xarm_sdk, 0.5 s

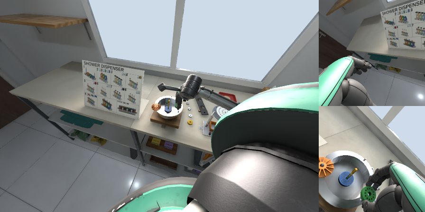R 364 -347 148, 1 0 -100, 77 -63 1, 27, tips 15 24 124, 24 66 126, 6 66 125, -9 40 60, -21 40 54. L 380 196 392, 0 0 -100, -100 0 0, 96, tips 15 12 123, 21 -106 124, 4 -106 125, -13 -107 122, -28 -104 102. Base. Head -32 45. Camera 81 -43 555, 58 -37 -72, -53 -85 2
right.set_servo_cartesian([363.7, -347.1, 148.0, 179.5, -0.2, 50.7])
right.set_gripper_position(242)
right.move_thumb(15.2, 24.0, 124.3)
right.move_index(24.1, 66.1, 125.7)
right.move_middle(6.1, 66.4, 125.1)
right.move_ring(-9.4, 40.0, 60.0)
right.move_little(-20.9, 39.6, 54.4)
left.set_servo_cartesian([379.7, 196.2, 391.8, -179.9, 0.0, -90.0])
left.set_gripper_position(850)
left.move_thumb(15.1, 12.0, 123.1)
left.move_index(21.1, -105.7, 124.2)
left.move_middle(4.0, -106.2, 125.3)
left.move_ring(-12.5, -106.9, 121.6)
left.move_little(-28.1, -104.4, 102.2)
base.move(0.0, 0.0, 0.0)
head.move(-31.9, 45.0)

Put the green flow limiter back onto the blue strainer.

right.set_servo_cartesian([429.1, -333.9, 150.2, 179.6, -0.1, 50.7])
right.set_gripper_position(110)
right.move_thumb(16.8, 41.3, 120.0)
right.move_index(22.7, 56.5, 123.3)
right.move_middle(6.0, 58.0, 122.3)
right.move_ring(-10.4, 41.8, 56.6)
right.move_little(-20.9, 40.6, 52.4)
left.set_servo_cartesian([380.4, 196.3, 391.1, -180.0, 0.0, -90.0])
